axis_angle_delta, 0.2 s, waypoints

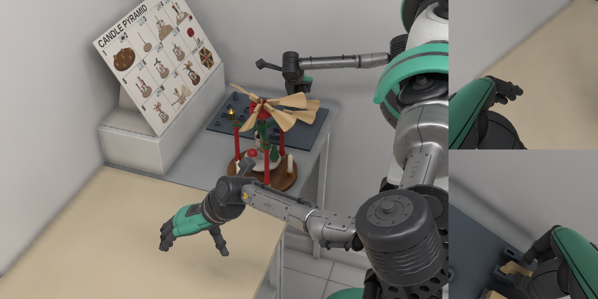R 415 -453 62, 2 1 -100, -4 -100 -1, 0, tips 15 40 124, 16 59 125, 7 44 63, -9 41 57, -22 42 51. L 406 358 227, -1 0 -100, -100 0 1, 96, tips 15 12 123, 21 -106 124, 4 -106 125, -13 -107 122, -28 -104 102. Base. Camera 45 1028 1075, 31 -72 -62, -93 -35 -6

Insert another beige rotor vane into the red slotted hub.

right position: 0.1 -0.6 1.0; rotation: 0.62 0.41 -0.68 0.1; gripper: 0.0; thumb: 0.1 1.3 -0.5; index: 0.2 -1.3 -0.4; middle: 0.0 0.1 -0.1; ring: -0.1 0.1 -0.1; little: 0.0 0.0 0.0
left position: 0.0 0.0 0.0
